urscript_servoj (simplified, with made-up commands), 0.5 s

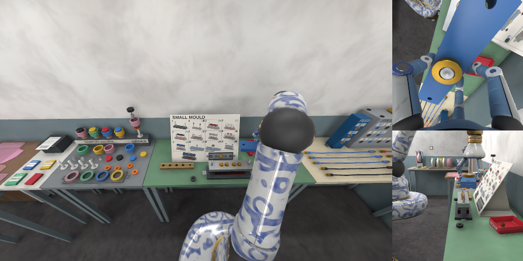R joints 19 23 -18 87 7 71 -29, 461 -260 204, 0 0 -100, 99 -17 0, 47, tips 0 -52 146, 14 15 143, -16 14 143. Torso joints 468. Base. Camera 25 141 702, 76 -9 -65, -11 -99 0
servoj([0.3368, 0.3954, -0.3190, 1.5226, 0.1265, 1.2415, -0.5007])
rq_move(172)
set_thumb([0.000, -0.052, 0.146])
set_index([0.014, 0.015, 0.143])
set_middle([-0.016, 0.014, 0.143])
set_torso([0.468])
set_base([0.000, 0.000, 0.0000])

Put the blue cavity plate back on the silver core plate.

servoj([0.1220, 0.2300, -0.2470, 1.7772, 0.0635, 1.1500, -0.2617])
rq_move(198)
set_thumb([0.000, -0.009, 0.133])
set_index([0.008, -0.015, 0.131])
set_middle([-0.011, -0.014, 0.133])
set_base([0.000, 0.000, 0.0001])
